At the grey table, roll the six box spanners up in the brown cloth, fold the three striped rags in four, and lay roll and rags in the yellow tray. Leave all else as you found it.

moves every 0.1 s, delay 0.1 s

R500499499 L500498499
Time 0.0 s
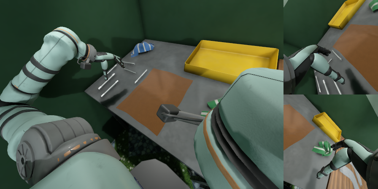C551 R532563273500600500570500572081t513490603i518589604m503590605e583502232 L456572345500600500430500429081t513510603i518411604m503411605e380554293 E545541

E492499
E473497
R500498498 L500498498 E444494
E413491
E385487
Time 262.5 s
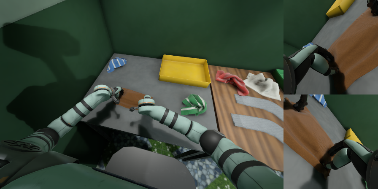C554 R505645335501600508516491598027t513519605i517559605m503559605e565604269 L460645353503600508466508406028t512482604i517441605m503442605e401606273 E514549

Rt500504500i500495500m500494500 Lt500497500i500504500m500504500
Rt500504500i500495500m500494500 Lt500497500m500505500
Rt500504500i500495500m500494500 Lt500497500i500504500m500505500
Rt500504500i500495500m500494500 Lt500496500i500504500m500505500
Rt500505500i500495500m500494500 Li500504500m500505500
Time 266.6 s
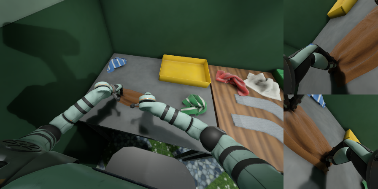C554 R509642338502600509516491598000t512535604i518540605m503539606e567600269 L463642355503600508465509407000t513467605i518459605m503463605e405604274 E514549

R501493502 L502493501
R502494502 L502493501
R502494502 L502493502
R502494502 L502493502
R502494502 L501494501
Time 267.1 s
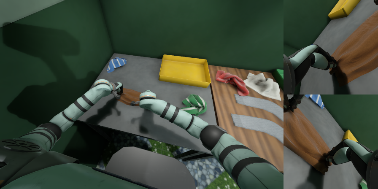C554 R509639339502600508516491598000t512536604i518540605m503539606e567599270 L464639356503600508465509407000t513467605i518459605m503463605e405603276 E514549

R502494503 L502494501
R502493503 L502494502
R502493503 L502494502
R502494503 L502493502
R502495502 L501493502
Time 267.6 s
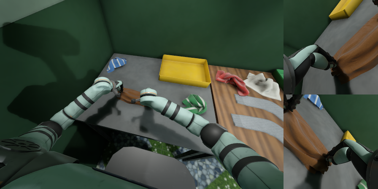C554 R510636341502600508516491598000t512536604i518540605m503539606e568598271 L465637357503600508465509407000t513467605i518459605m503463605e406602277 E514549

R502495502 L501494501
R502495502 L502495501
R501495501
R501496500 L501497500
hold
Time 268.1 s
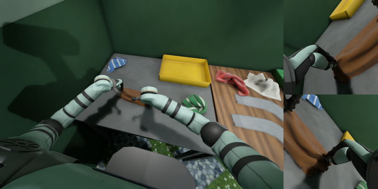C554 R511635343502600508516491598000t512536604i518540605m503539606e568597272 L465635359503600508465509407000t513467605i518459605m503463605e406602279 E514549

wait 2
R501498499 L500497499
R501498500
R502497501 L501496500
R502496501 L501496501
R502495501 L501495502
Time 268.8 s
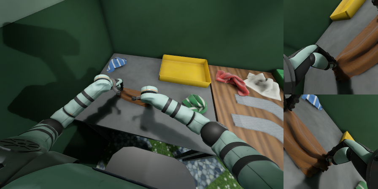C554 R511634343502600509516491598000t512536604i518540605m503539606e568597273 L465634359503600508465509407000t513467605i518459605m503463605e406601280 E514549

R503495502 L501495501
R503495502 L500495501
R502494502e502495504 L500494502
R502494502 L501494502
R503495502 L501495501
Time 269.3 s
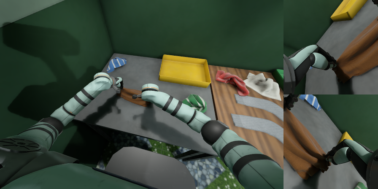C554 R512632345502600509516491598000t512536604i518540605m503539606e568595274 L465632360503600508465509407000t513467605i518459605m503463605e406601281 E514549

R503495502 L501495501
R502496501 L501495501
R502496500 L500496500
R502497500 L500497500
hold
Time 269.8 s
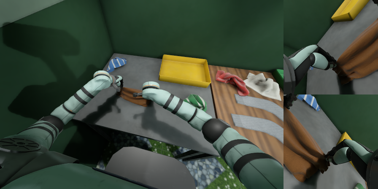C554 R513630346502600508516491598000t512536604i518540605m503539606e569594275 L465630362503600508465509407000t513467605i518459605m503463605e406600282 E514549

hold
hold
R500499498 L501499498
R500501498 L501501498
R500504497 L500504498
R499506496 L500506497
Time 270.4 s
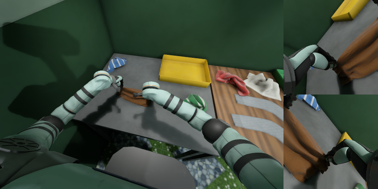C554 R513631346502600509516491598000t512536604i518540605m503539606e569594274 L465631362503600508465509407000t513467605i518459605m503463605e406600282 E514549

R499506496 L501506497
R499506496 L501505497
R499504496 L500504498
R500502497 L500502498
L501500499
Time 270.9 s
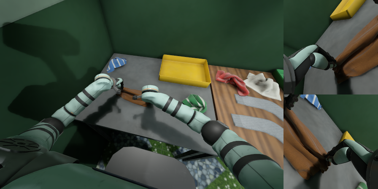C554 R512635345502600509516491598000t512536604i518540605m503539606e568596273 L465635361503600508465509407000t513467605i518459605m503463605e407601281 E514549

L501499499
hold
hold
B501500500
B509500500
B524500500
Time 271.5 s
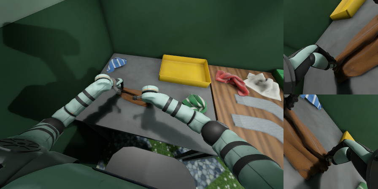C554 R512635345502600509516491598000t512536604i518540605m503539606e569596275 L465635361503600508465509407000t513467605i518459605m503463605e407602282 E514549

B537500500
B543500500
B541500500
B531500500
B515500500
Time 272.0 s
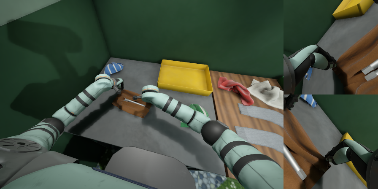C555 R508640349501600508516492598000t512536604i518540605m503539606e563599274 L461640365503600507466508406000t513467605i518459605m503463605e402605281 E514549

hold
hold
hold
hold
hold
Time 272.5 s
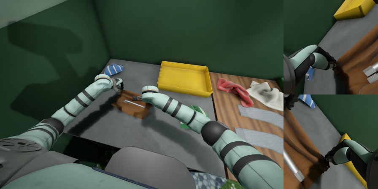C554 R508638348502600509516491598000t512536604i518540605m503539606e564600278 L461639364503600508465509407000t513467605i518459605m503463605e403605285 E514549

hold
hold
hold
hold
hold
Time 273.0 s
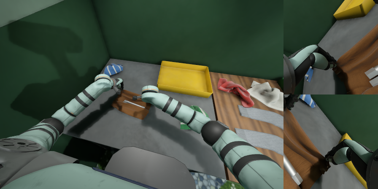C555 R505636344502600509516491598000t512536604i518540605m503539606e562597272 L458637359503600508466509407000t513467605i518459605m503463605e400603279 E514549

hold
R501500500 L501499500
R501500500 L501500500
R501502501 L502502501
R502504503 L502503503
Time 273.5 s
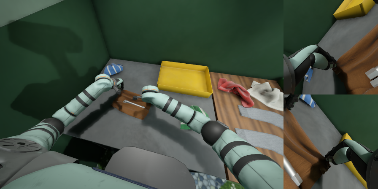C555 R505637344501600509516491598000t512536604i518540605m503539606e561597272 L458637360503600508466509406000t513467605i518459605m503463605e400603279 E514549

R502505504 L502504504
R502505504 L503506504
R501505504 L503506504
R502506504 L502505504
R501505503 L502505503
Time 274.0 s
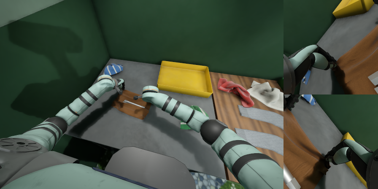C555 R506641347502600508516491598000t512536604i518540605m503539606e560597273 L459641363503600508466509407000t513467605i518459605m503463605e403604280 E514549

R501504503m502487491 L502504503
R501502502 L502502502
R501501501 L502501501
L501499500
hold
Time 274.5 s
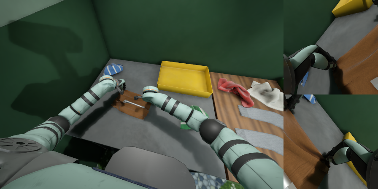C555 R506644349501600508516491598000t512536604i518540605m503539606e559596274 L460644365503600508466509407000t513467605i518459605m503463605e404604281 E514549

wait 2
Rt505530483i497479487m502488492 Lt505466480i496523487m501509494
Rt503518491i498489494m501497495 Lt503478489i498511494m500500497
Rt501497499i500508501m500510499 Lt501499498i499495500m500485502
Rt500485501i500516501m501515500 Lt500511500i500486501m500482502
Rt500483501i499516500m501514499 Lt500515500i500482500m501485500
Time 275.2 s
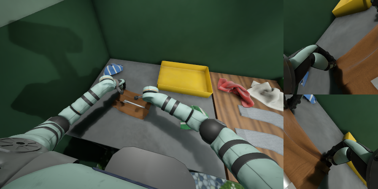C555 R506644349502600509516491598000t512536603i519544605m503545605e559596274 L460644365503600508466509406000t513466604i518455606m503456605e404604281 E514549

Rt501485501i498513499m500511500 Li500487499m500489499
Rt500494500i499505499m500505500 Lt500506500i500495499m500495500
Rt500499500i500501500 Lt500501500
hold
Li500501500
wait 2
R501497499 L501496499
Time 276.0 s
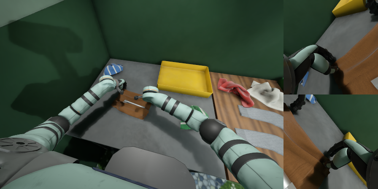C555 R506644349502600509516491598024t512521604i518557605m504558605e559596274 L460644365503600508466509406024t513479604i518442605m503442606e404604281 E514549

R501494499 L501494498
R501491498 L500491498
R500488497 L500488498
R500487496 L500487496500500501500
R500488495499500501500 L500488493499500501500
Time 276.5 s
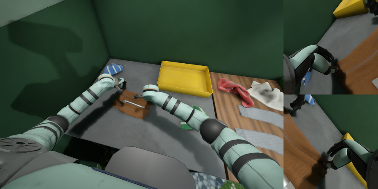C555 R506640348502600509516491598024t512521604i518557605m504558605e560596274 L460640364503600508466509406024t513479604i518443605m503442606e404603282 E514549

R500490492497500501500 L499490489497499501500
R500492490496500500500 L499491486497498501500
R500494489496500500500e501499500 L499494485496498501500
R499495489496500501500e501500500 L499496486496499502500
R500496492e500501500 L499496489497499501500
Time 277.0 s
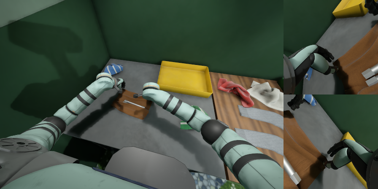C555 R506636344500600503516497599024t512521604i518557605m504558605e561597273 L459636358501600503468503405024t513479604i518443605m503442606e401603281 E514549

R500498495498500500500 L500497492498499500500
L500498496
hold
hold
R502501499t500502500m500499500 L501501499t500499500m500501499
R503505500t501507498i500496499m500498499 L500505499t500493499i500503500m500503499
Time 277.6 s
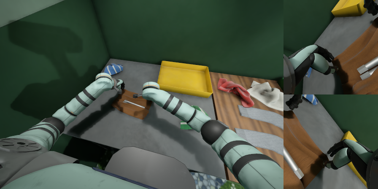C555 R505636342500600500516500599024t512521604i518557605m504558605e561597273 L459636355500600500469500405024t513479604i518443605m503442606e401603280 E514549

R504509502t500502500i500499500m500499500 L500509500t500499500i499500500m500501500
R504512503t501507498i500496499m500498499 L500511500500500501500t500493498i500504499m500503499
R504511502t501510497i499494498m500496499 L500510499t500502500i500500501m500499500
R503508500t500497501i500501501m500500501 L500509499i500500501
R501507499t500498501i500501501m500500501 L500507499
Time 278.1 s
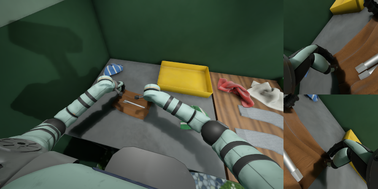C555 R507641344500600500516500599013t513528602i518553604m504555604e561597273 L458641356500600500469500405016t513474603i518445605m504445604e401604279 E514549

R500506499t499492503i500504502m500502501 L500505499t500502501
R501505499t499496501i500502500 L500505499
R501505499 L501505499
R500503499t500499500 L501504499
R500501498 L501502499
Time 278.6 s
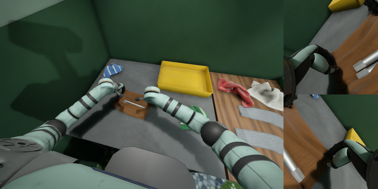C555 R507646344500600500516500599020t513523604i518556605m504556605e561598272 L458646356500600500469500405021t513478605i518444606m503444605e402605278 E514549

hold
R501500499
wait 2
Rt500503500i500498500m500498500 Lt500497500i500504500m500502501
Rt500505500i500496500m500496500 Lt500495500i500506500m500504501
Rm500496500 Lt500495500i500506500m500505500
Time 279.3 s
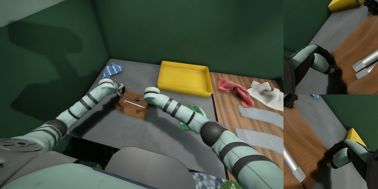C555 R507646344500600500516500599020t513523604i518556605m504555605e561598272 L458646356500600500469500405021t513477605i517445606m503444605e402605278 E514549

Rt500505500i500496500m500496500 Lt500495500i500507500m500505500
Rt500505500i500496500m500496500 Lt500495500i500507500m500505500
Rt500505500i500496500m500496500 Lt500495500i500507500m500505500
Rt500505500i500496500m500496500 Lt500494500i500508499m500505500
Rt500506499i500496500m500495500 Lt500494500i500508498m500505500
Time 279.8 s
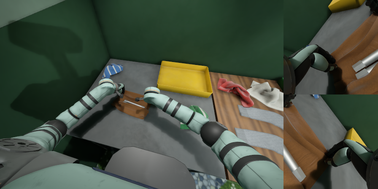C555 R510648347500600500516500599009t513529605i518550605m504549605e563600276 L461648360500600500469500405006t513471605i517454606m504451605e405607282 E514549

Rt500507499i500495500m500495500 Lt500493500m500505500
Rt500507499i500495500m500495500 Lt500498499m500506499
Ri500495500m500495500 Li500503499m500506500
Rt500504500i500494499 Lt500493498m500501499
Rt499502499i500494498m500500499 Lt501480493i499511495m500503497
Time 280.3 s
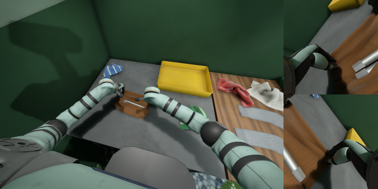C555 R510648348500600500516500599000t513532605i518545606m503544606e563600276 L461648360500600500469500405000t513470606i518458606m503458606e405607282 E514549

Rt500510497i499494498m500497498 Lt503468486i497518491m501507495
Rt502524490i498486494m501492496 Lt505462479i496524487m501510494
Rt504534482i497479489m501488494 L500501499i494523487
Rt504537479i497476487m501488494 Lt505464479
R501501499t504536479i496477487 Li496524486
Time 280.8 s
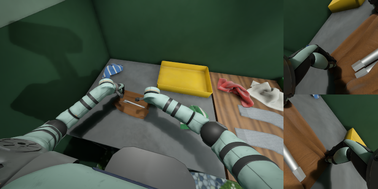C555 R510648347500600500516500599000t513533605i519543606m504541605e563600276 L461648360500600500469500405000t512466605i518458605m504459604e405607282 E514549

L499501498
R501501498
R500501497i497476487 L499501498
L499501497
R501501497 L499501497
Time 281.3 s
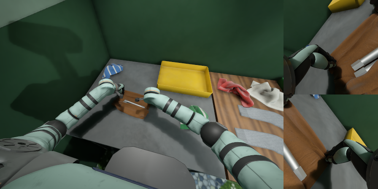C555 R509648347500600500516500599000t513534605i518543606m503540604e563601275 L461648359500600500469500405000t512465605i518458605m503459604e404607281 E514549

R501501497
R500501497t505535479 L500501498
L500501498
hold
hold
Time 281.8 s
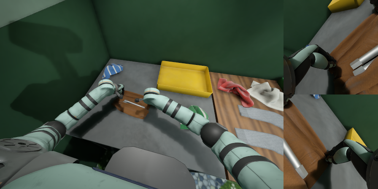C555 R507646343500600500516500599000t513534605i518543606m503540604e561599272 L458646355500600500469500405000t512465605i518458605m503459604e402606277 E514549

R501499499 L500500499
R501498499 L500498499
R501496500 L500496500
R501493501 L500493501
R501491501 L501491502
R502490501 L502490502
R502490502e502495505 L502490503
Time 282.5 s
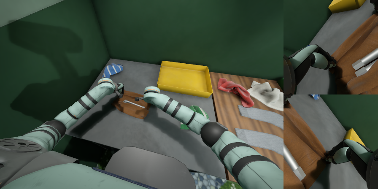C555 R507644343500600500516500599000t512535605i518543606m503539604e561598272 L458644355500600500469500405000t511465605i518459605m503459605e402605278 E514549

R502490503501501500500e502494505 L502490505501500500500
R502491504502501500500 L502490506502500499500
R502491505502500500500 L502490508502500499500
R503491506503500500500 L503491509502500499500
R503491507503500499500 L503491509503500500500
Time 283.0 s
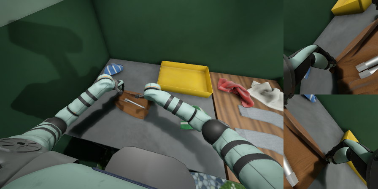C555 R507639345500600502516498599000t512535605i518543606m503539604e562596273 L459639359501600502469502405000t511465605i518459605m503459605e402604280 E514549

R503491507503500499500 L503490509503500500500
R502491506 L503490509503500499500
R502491505502500500500 L503491508
R502492505503500500500 L503492507502500499500
R502494504 L502494505
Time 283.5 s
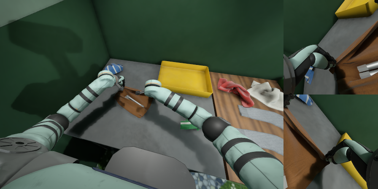C555 R509635350501600507516493598000t512535605i518543606m503539604e562594275 L461635365502600507469507405000t511465605i518459605m503459605e404602284 E514549

R501496501501500500500 L501496503502500500500
R501497499 L501497501
R501498499
L500498499500500500500
L500498499
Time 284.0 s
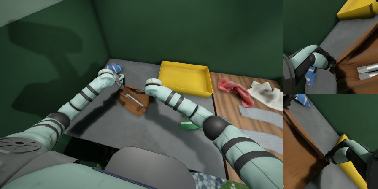C555 R509634351501600509516491598000t512535605i518543606m503540604e562593276 L461634366503600509469509405000t511465605i518459605m503459605e405602285 E514549

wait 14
Li496523487
Lt505474486i498515492m501505496
Lt502495496i499498498m500493499
Lt501513500i500484501m500488500
Lt502517500i500482500m500486501
Lt502518501i500483500m500487501
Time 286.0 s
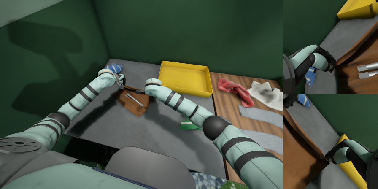C555 R509634351501600509516491598000t512536604i518543606m503540604e562593276 L461634366503600508469509405006t512469604i518451605m503450604e405602285 E514549

Lt501509501i500493500m500493501
Lt500502500i500499500
hold
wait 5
R501499500
R501499502501500500500
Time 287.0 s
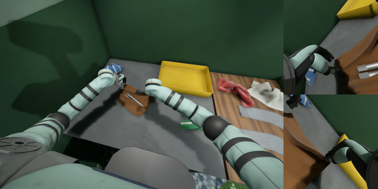C555 R509634352501600509516491598000t512536604i518543606m503540604e562593276 L461634366503600508469509405027t513480604i518441605m503441605e405602285 E514549

R501500505502500500500
R502501507503500499500
R503501509504500499500
R502502510504500500500
R502502510504499500500
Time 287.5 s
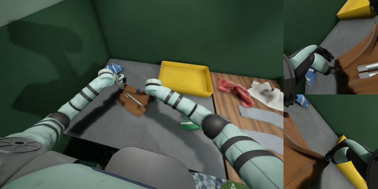C555 R510635356502599513516486598000t512536604i518543606m503540604e561592277 L461634366503600508469509405027t513480604i518441605m503441605e405602285 E514549

R503502510504499499500
R503501509504500499500
R502501508503501500500
R501500505503500500500
R501499502
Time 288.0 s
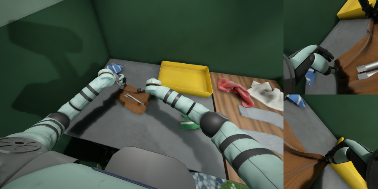C555 R511637362503598519516480597000t512536604i518543606m503540604e559591278 L461634366503600508469509405027t513480604i518441605m503441605e405602285 E514549

R501499501
hold
hold
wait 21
L500501497499500500500t500497500i500502500m500503500
L499504495498500501500t500495500i500505500m500505500
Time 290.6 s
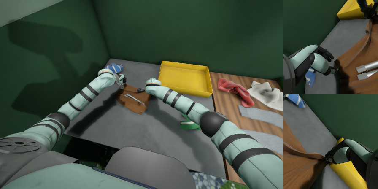C555 R511637363504598521515479597000t512536604i518543606m503540604e559590278 L461634366503600508469509405027t513480604i518441605m503441605e405602285 E514549

L498509493497500502500m500505500
L497512491495500502500t500496500i500505500m500505500
L497512492495500501500i500502499m500502499
L498510494497500501500t501488496i500508497m500504498
L499507496t499500500i500499500m500501500
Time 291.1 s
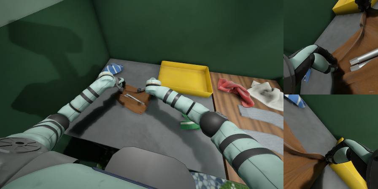C555 R511637363504598521515479597000t512536604i518543606m503540604e559590278 L459640363500600501469501405014t513474604i518448605m503447605e404603283 E514549

L500506498t500493498i500504499m500503499
L501505498t501489496i499508498m500505499
L501505499t500502501i500498501m500500501
L500505499t500498500i500501500m500501500
L500504499t499509503i501494502m500496501
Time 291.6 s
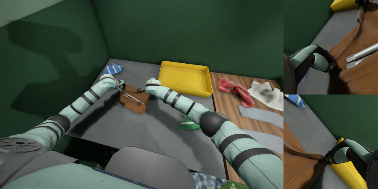C555 R511637363504598521515479597000t512536604i518543606m503540604e559590278 L459645362500600500469500405002t513466602i517452604m503451605e405604282 E514549

L501503499
L501501499
L500500499
hold
Li500498501m500499501
hold
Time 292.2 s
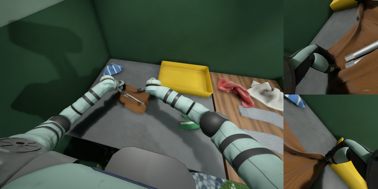C555 R511637363504598521515479597000t512536604i518543606m503540604e559590278 L459646362500600501469501405012t512473604i518449605m503448605e405604282 E514549

Lt500504501i499494501m500496501
L500500498t500509500i499487500m500489500
L500500497t500514500i499479500m500481500
L500500496t501521499i499474498m500477499
L500500496t501527499i500471497m500472498
L500499497t501530497i500471495m500470496
L500499497t501531493i500475494m501470494
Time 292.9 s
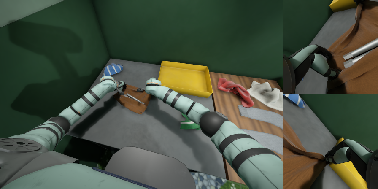C555 R511637363504598521515479597000t512536604i518543606m503540604e559590279 L459646361500600501469501405056t513493604i517423604m503425604e405605281 E514549

L500499496t500513497i501496501m501477494
L500497496t499499500i501505503m500500502
L500497496t499493503i501509504m499511505
L500497496m499514506
L500498496i500502501
